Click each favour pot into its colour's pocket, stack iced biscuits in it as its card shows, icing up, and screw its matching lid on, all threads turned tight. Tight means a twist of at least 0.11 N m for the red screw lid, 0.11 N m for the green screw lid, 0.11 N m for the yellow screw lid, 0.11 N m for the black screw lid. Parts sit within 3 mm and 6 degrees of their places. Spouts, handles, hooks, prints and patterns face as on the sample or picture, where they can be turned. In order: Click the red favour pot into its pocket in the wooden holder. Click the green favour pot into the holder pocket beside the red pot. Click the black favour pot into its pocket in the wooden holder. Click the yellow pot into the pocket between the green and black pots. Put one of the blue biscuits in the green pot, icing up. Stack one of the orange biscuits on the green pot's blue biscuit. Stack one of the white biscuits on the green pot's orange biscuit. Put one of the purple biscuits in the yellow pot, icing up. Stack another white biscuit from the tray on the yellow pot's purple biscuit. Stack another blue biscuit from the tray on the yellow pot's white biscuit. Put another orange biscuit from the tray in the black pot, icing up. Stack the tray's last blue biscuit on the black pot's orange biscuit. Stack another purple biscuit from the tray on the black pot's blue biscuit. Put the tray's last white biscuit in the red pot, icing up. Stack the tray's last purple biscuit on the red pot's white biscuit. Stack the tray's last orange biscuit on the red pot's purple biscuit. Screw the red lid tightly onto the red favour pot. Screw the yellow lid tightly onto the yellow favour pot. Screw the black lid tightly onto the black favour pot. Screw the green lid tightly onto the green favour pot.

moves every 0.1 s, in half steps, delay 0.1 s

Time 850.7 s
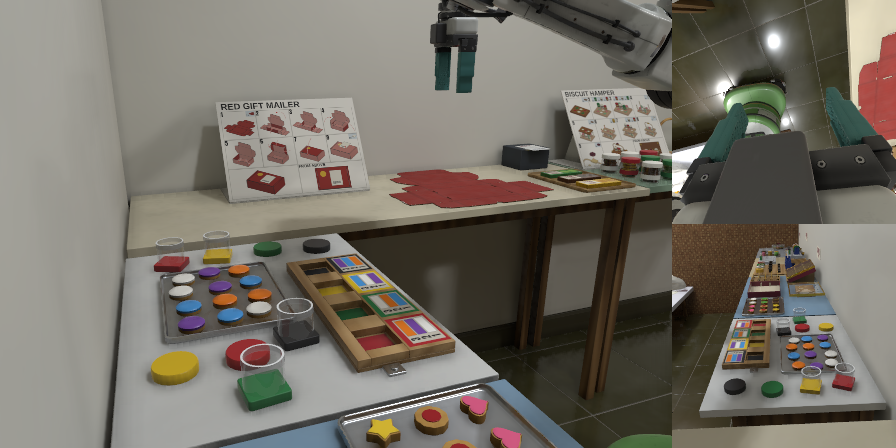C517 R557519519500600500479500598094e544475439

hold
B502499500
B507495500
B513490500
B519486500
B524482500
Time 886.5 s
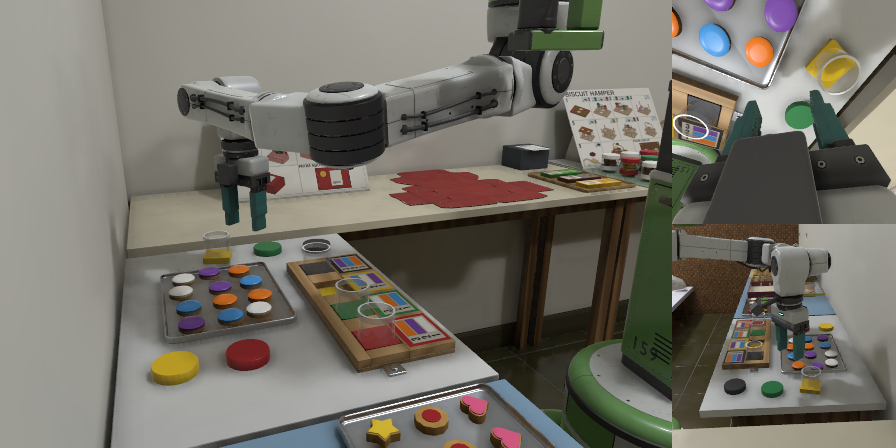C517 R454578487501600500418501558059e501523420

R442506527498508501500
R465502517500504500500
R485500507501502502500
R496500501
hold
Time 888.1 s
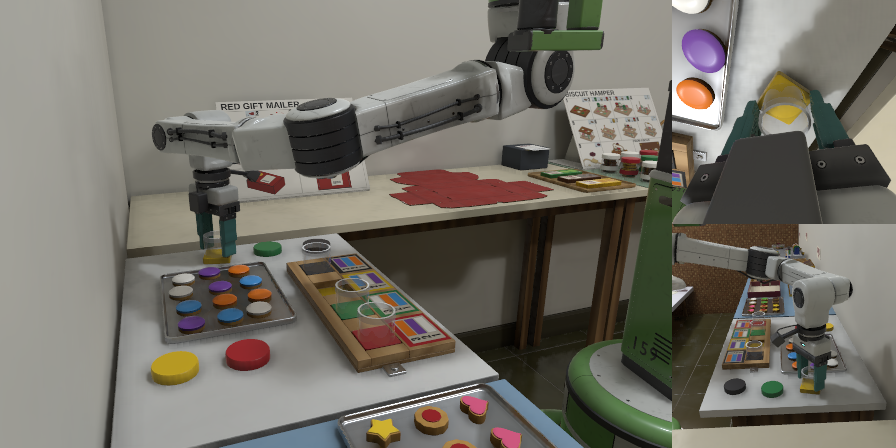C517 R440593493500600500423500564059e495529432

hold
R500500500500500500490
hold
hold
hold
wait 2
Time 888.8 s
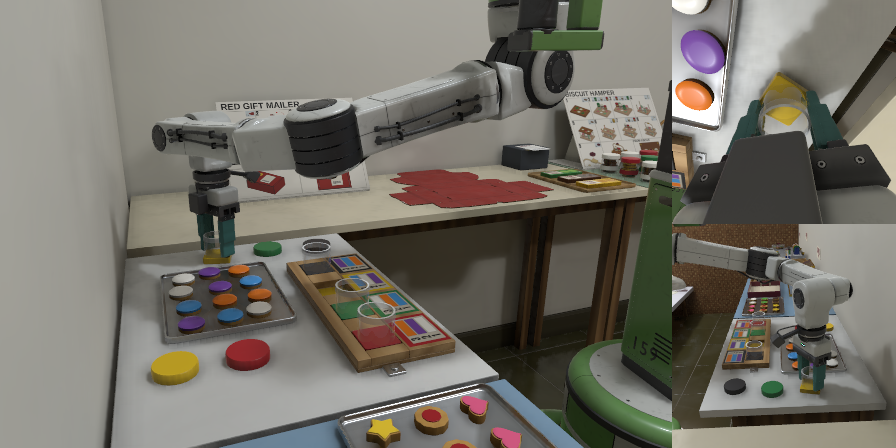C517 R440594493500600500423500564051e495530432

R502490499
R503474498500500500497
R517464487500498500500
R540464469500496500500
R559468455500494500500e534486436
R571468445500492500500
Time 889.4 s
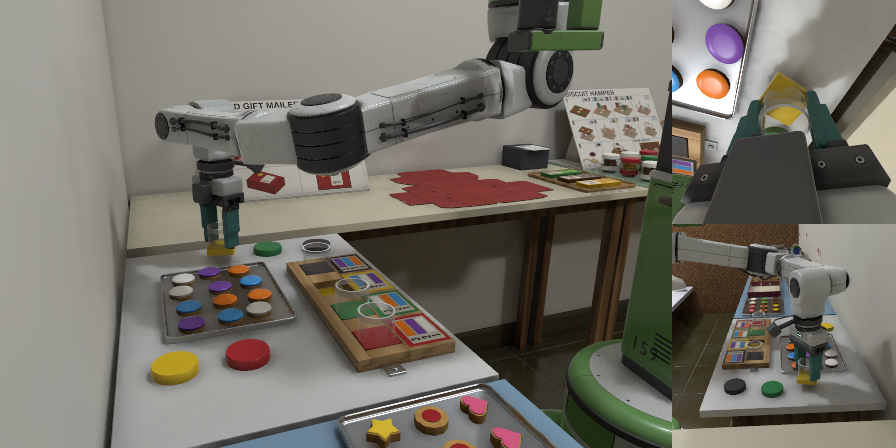C517 R444588490500600500422500563051e497527427

R579470439500490500500
R584470438499490498500
R582470439499490498500e562490427
R581470438502492499500e566486432
R582470437502492499500
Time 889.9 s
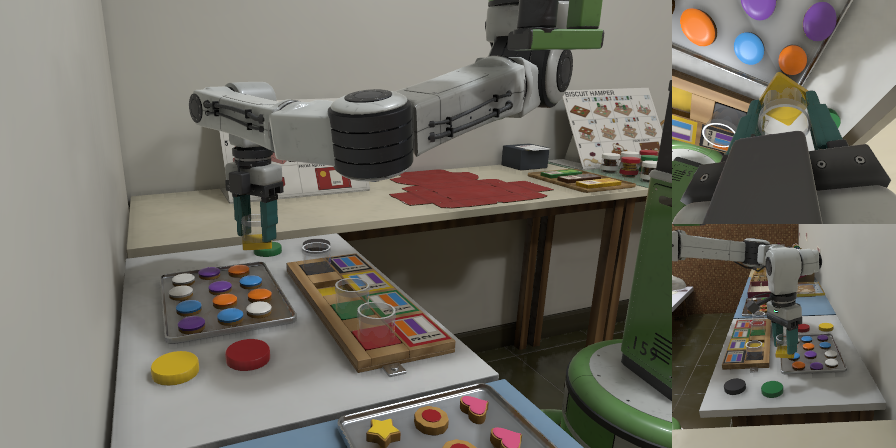C517 R465579475499600500417500556051e512525407

R582468437499490498500
R579470439499490498500
R576472441500490497500
R568478448500492497500e574488458
R557490459500494500500
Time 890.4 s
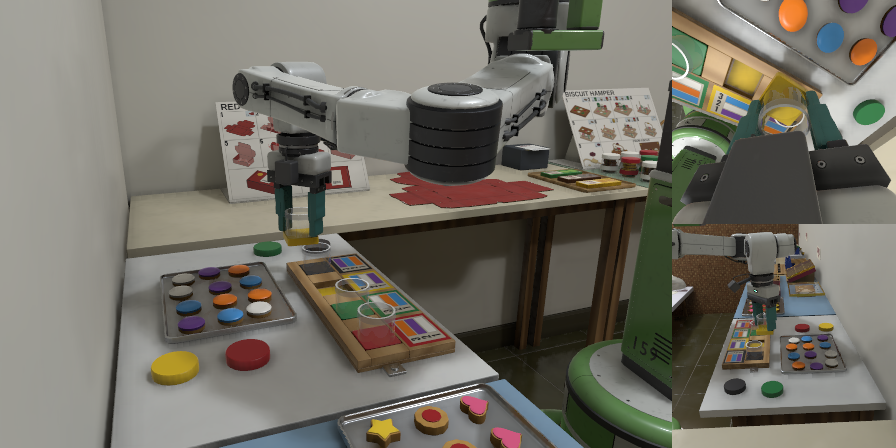C517 R486572458500600500413500549051e533523391

R544508469500496500500
R532528476499496498500
R521546484499494498500
R511562491500494500500
R506562495500494500500
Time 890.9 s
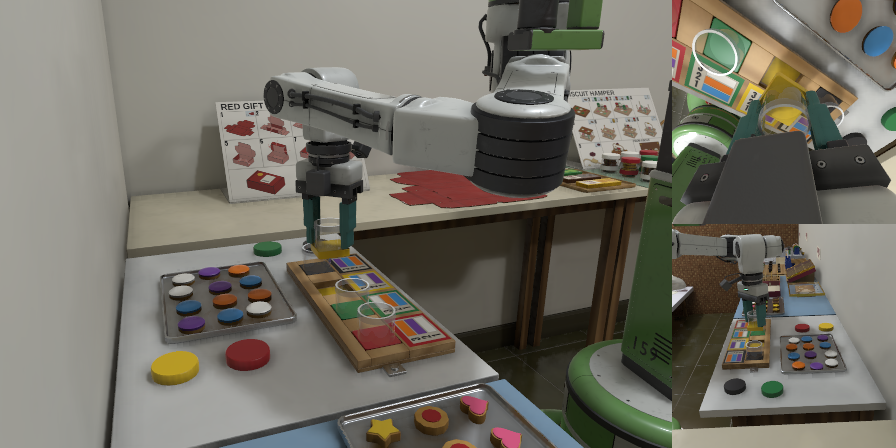C517 R497576450500600500410500544051e547526385

R503548498e510524503
R500530500500498500500e502512503
R500512500e501504502
hold
hold
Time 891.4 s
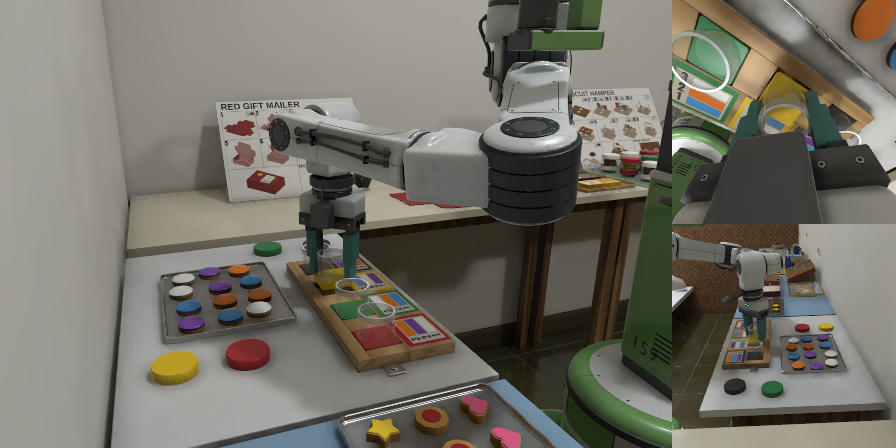C517 R498587450500600500409500541051e550532386

hold
R500500500
R500504500
R500508500
R500510500
R500510500
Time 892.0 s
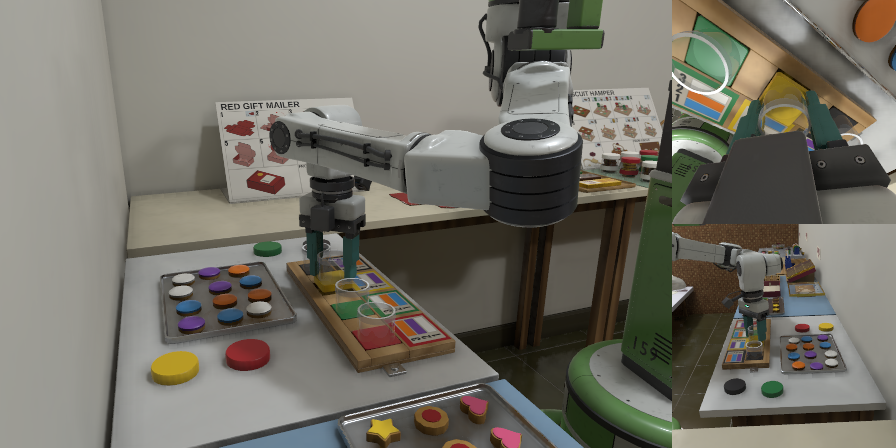C517 R498588449500600500409500541051e550532386

R500512500
R500512500
R500510500
R500510500
R500510500
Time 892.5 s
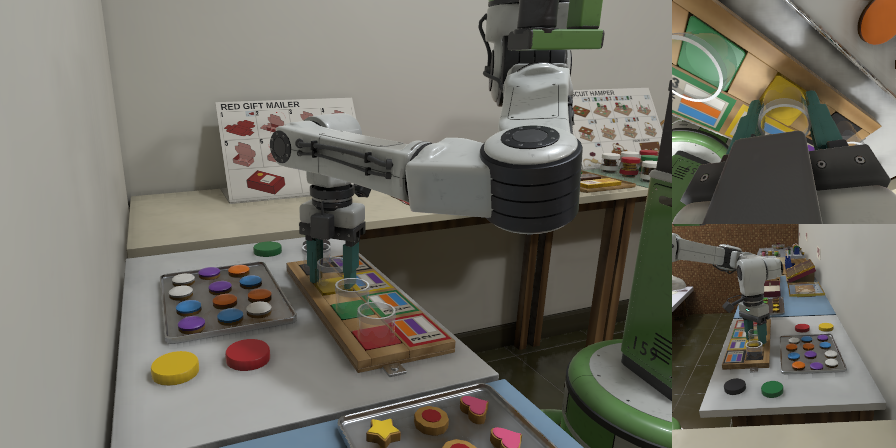C517 R498591450500600500409500541051e551534386

R500510500
R500516500
R500520500
R501524502
R501524502500500500500
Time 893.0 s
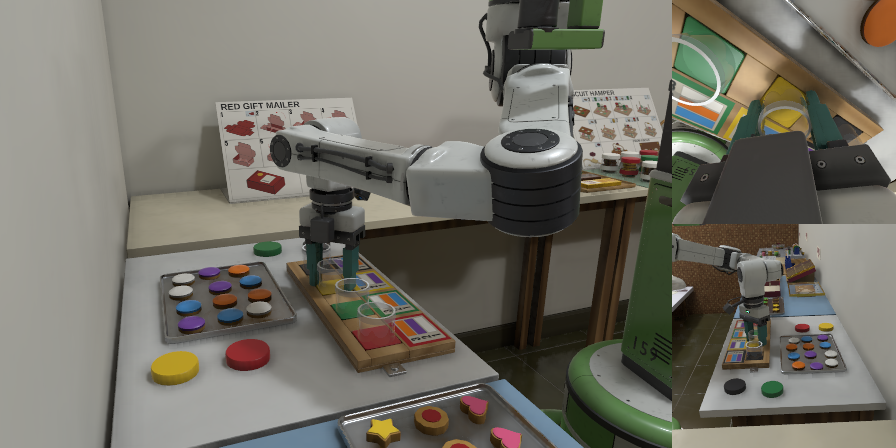C517 R497593449500600500409500541051e551535387

R501530502
R500500500
hold
hold
hold
hold
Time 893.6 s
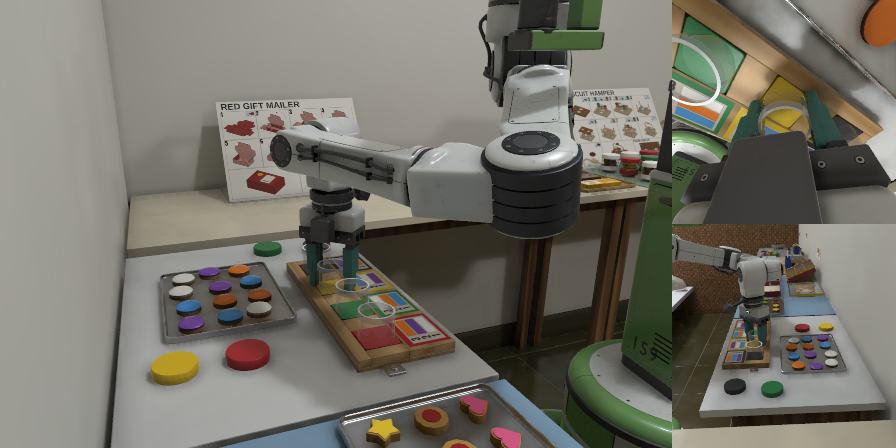C517 R497593449500600500409500541051e551536387

hold
R501498502
hold
R501498502502500499500
hold
hold
R501498502500500500508
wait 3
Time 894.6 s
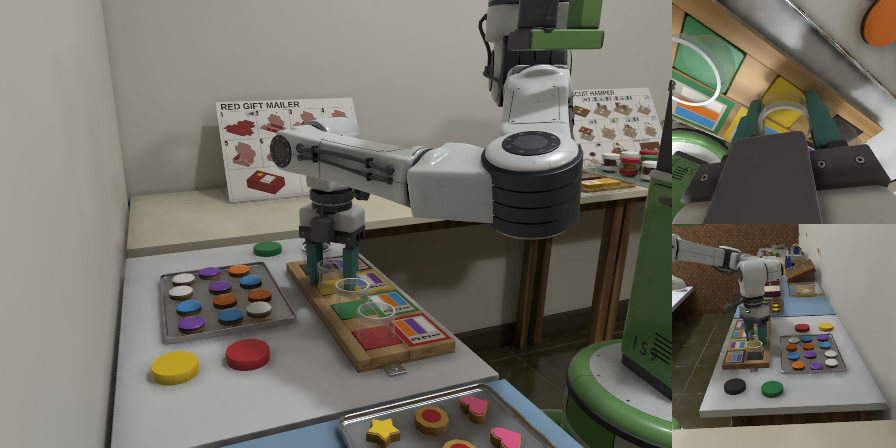C517 R497593450500600500409500541054e551536387

R500496500
R500480500
R500462500
R499448498
R496442498e488464494
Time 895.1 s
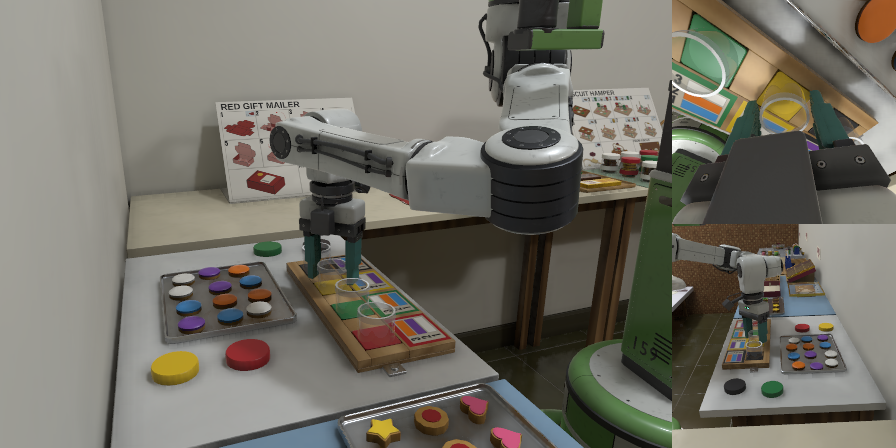C517 R498588450500600500409500541059e550534386

R488452494500498500500
R477466487
R467484480
R456496476500498500500
R443510468500496500500
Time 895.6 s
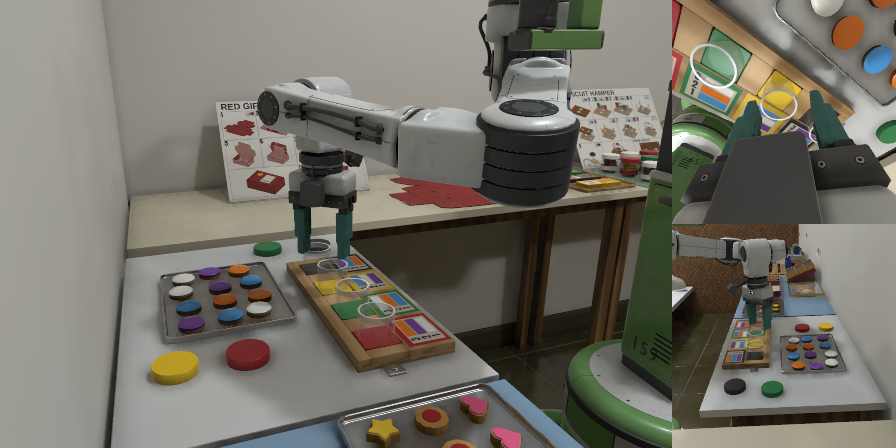C517 R493578447500600500408500540059e548527385

R431520460500496500500e479500509
R420528455500496500500e471500512
R412530452498496501500e464500515
R414530450498496501500
R419528454498496501500
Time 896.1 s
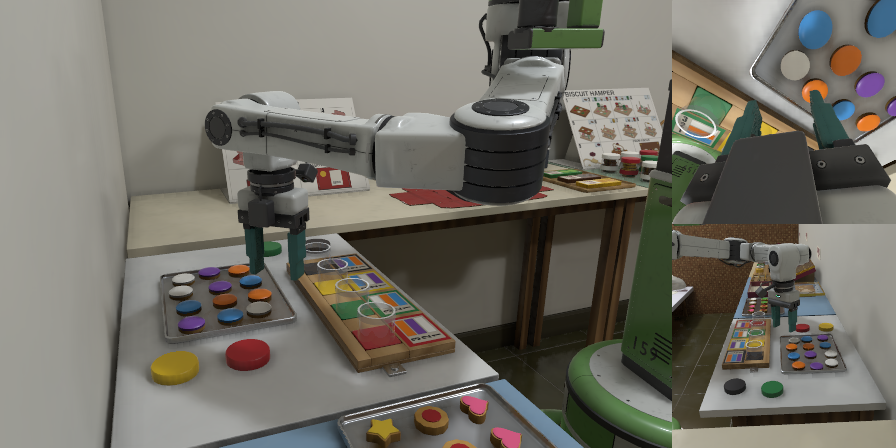C517 R474583436501600500407501537059e541527388

R438522465
R457514477501498502500
R479506489
hold
R500500500498500501500
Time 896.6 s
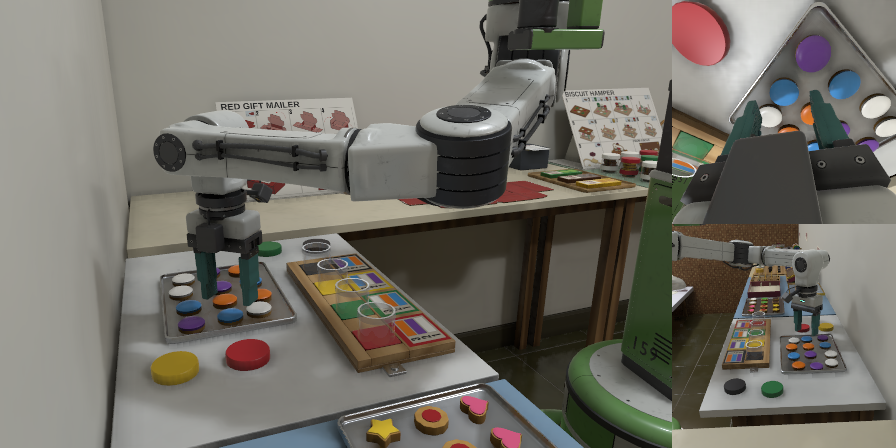C517 R459588428501600501406500534059e534529392

hold
R500500500500500500485
R500500500500500500500
hold
hold
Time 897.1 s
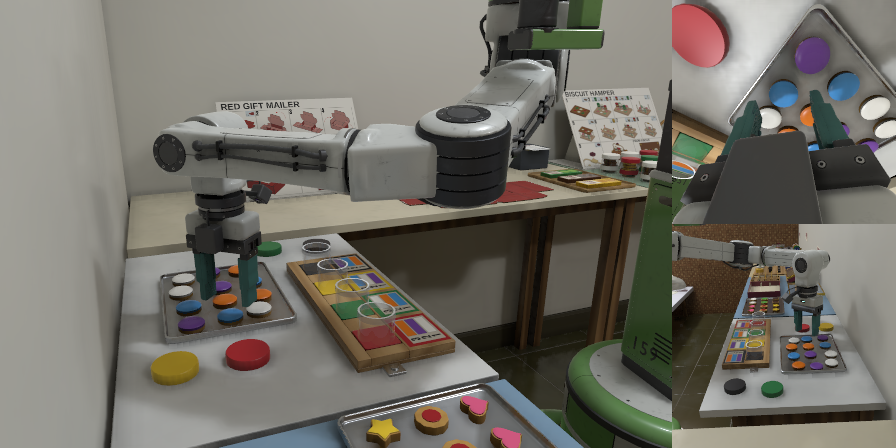C517 R459588428500600500406500534055e534529392

R503498500
hold
R500502500
R500514500
R500528500e501508502
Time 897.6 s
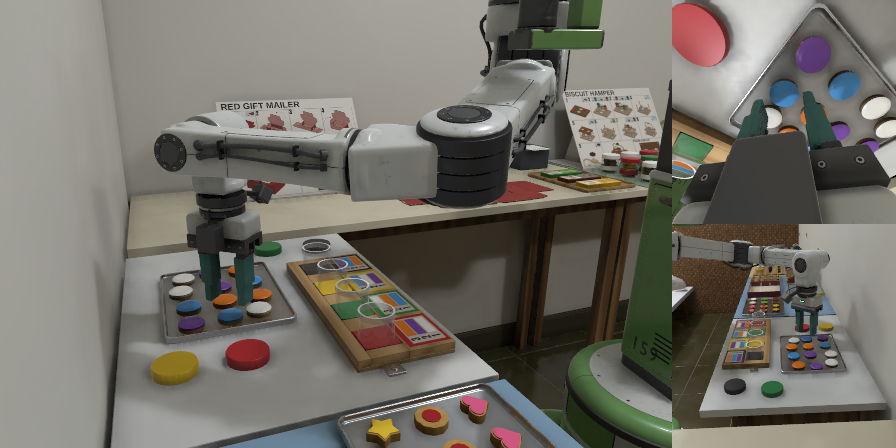C517 R459588428500600500406500534044e534529392

R502532499
R500526500
R500516500
hold
hold
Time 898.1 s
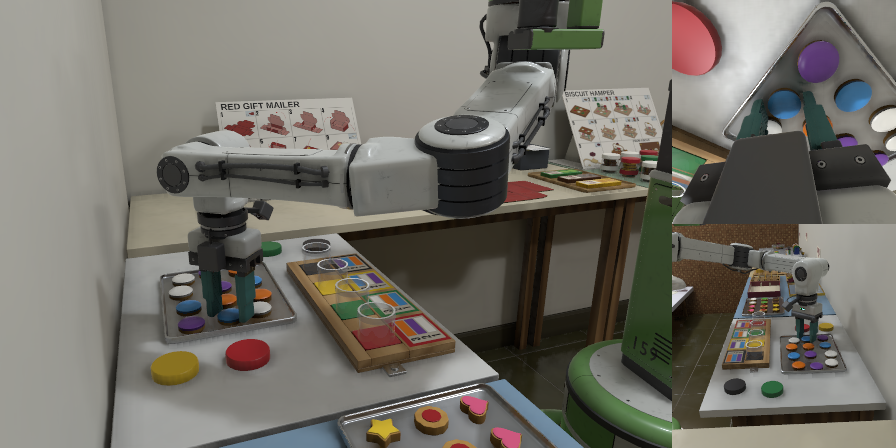C517 R460595428500600500406500534044e534532393

hold
R500498500500500500491
hold
hold
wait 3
R502490499
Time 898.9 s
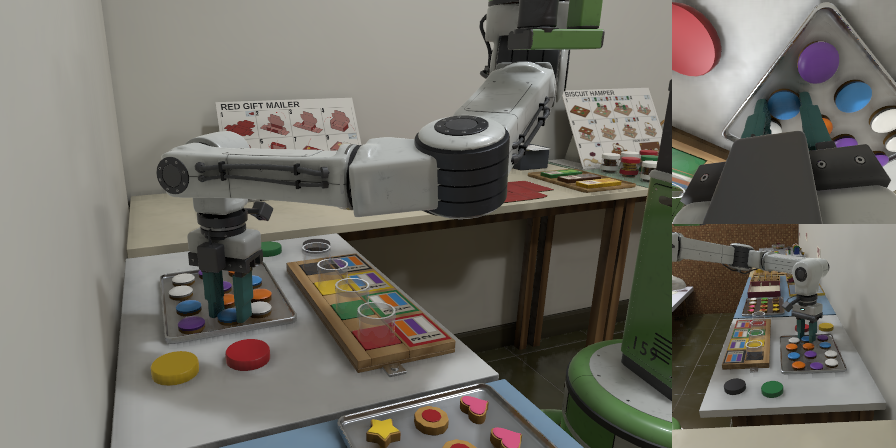C517 R459595428500600500406500534037e534532393

R503474500
R513464500
R528462501500502500500
R551464501
R575466503500504500500e558486470
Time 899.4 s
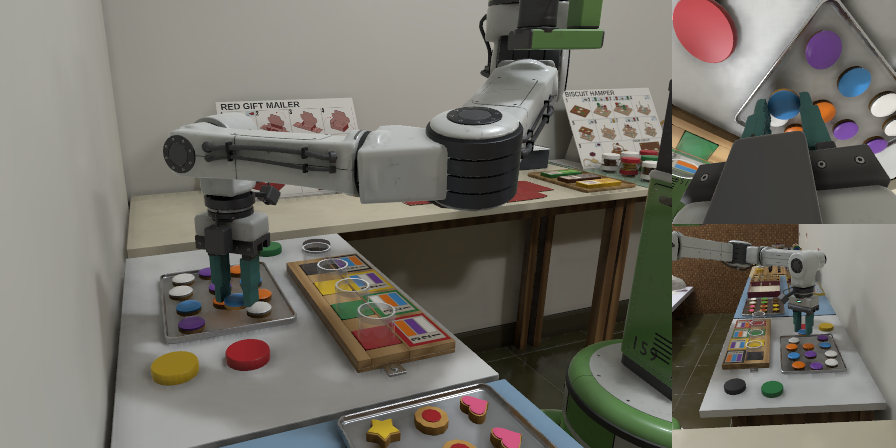C517 R464588428500600500406500535037e536529391

R594468504500506500500e571484468
R604468503500508500500e580484469
R604470503e579486475
R601470503500506497500
R588476503500506497500
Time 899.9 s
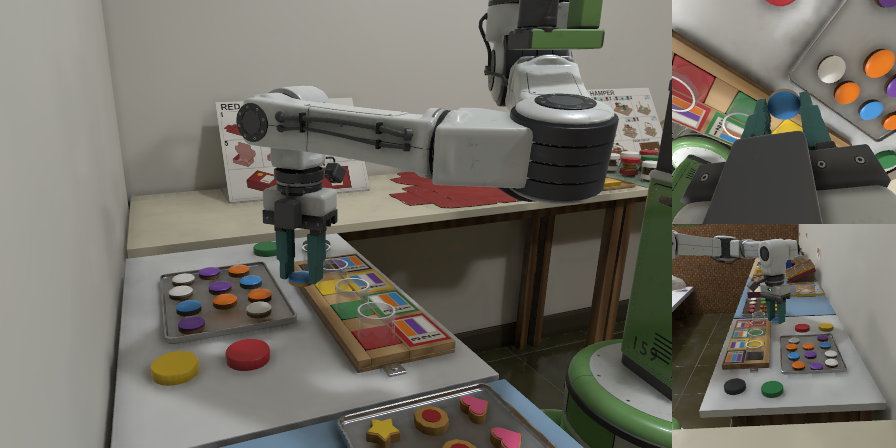C517 R489579429499600500408500540037e555526383

R571486503502506499500
R552502503
R537516502500502500500
R521524501499502498500
R511526501
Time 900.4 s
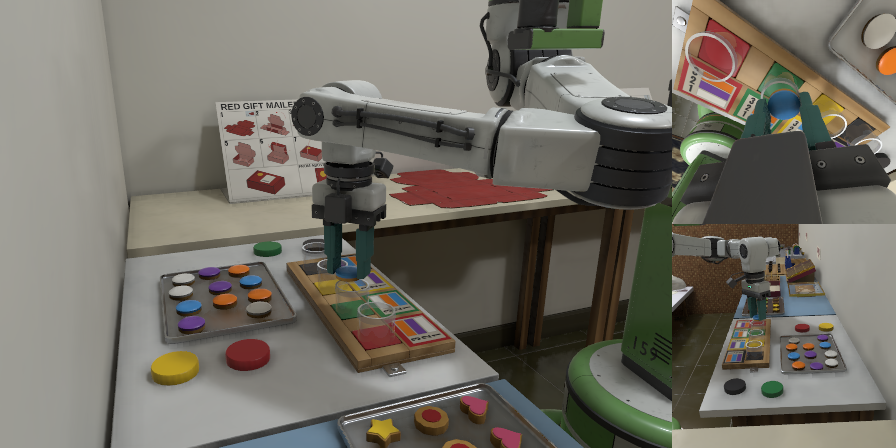C517 R504579429500600500410500543037e571526381

R504520499
hold
hold
hold
R500498500500502500507
hold
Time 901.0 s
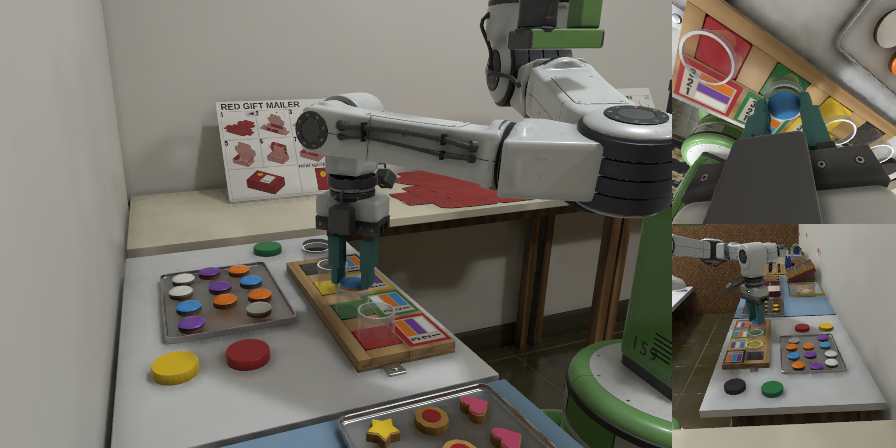C517 R505583429500600500410500544037e572529381

hold
hold
hold
hold
R500492500
R500478500
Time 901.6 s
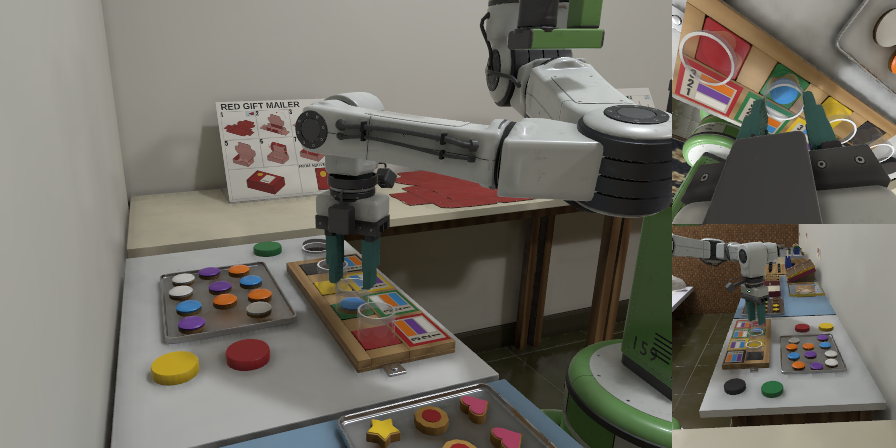C517 R505582429500600500410500544044e572528381

R495472504e489476496
R485474507e482482496
R473484514e466492501
R457498520500504500500e448498505
R441512525500506500500
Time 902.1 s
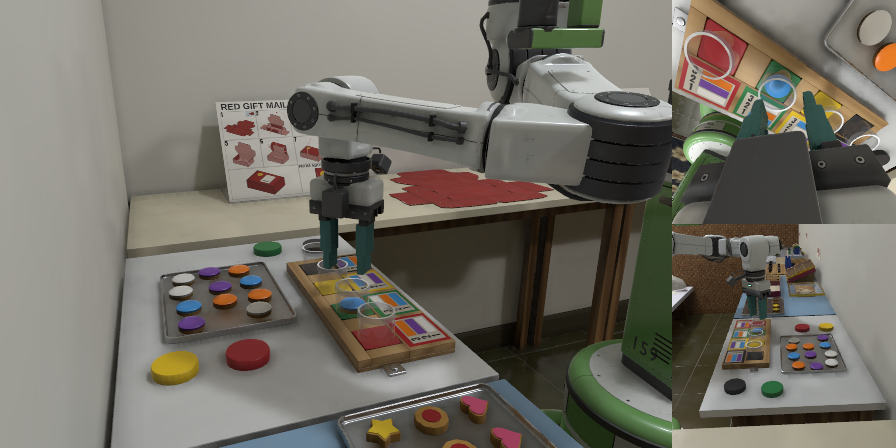C517 R502577431500600500410500544044e567525381

R426520532500508500500
R418524538500510500500
R415526540501510502500
R416526539501510502500e417506533
R421524535498508501500
